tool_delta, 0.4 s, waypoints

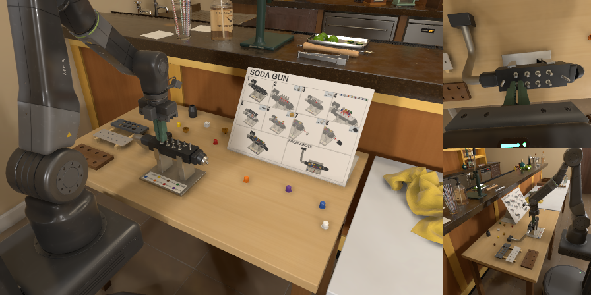R -194 500 854, 0 100 0, 85 0 -52, 4. Base. Camera 1416, -1 54 84, 100 2 0

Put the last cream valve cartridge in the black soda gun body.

R500500503500500500515 B500500500
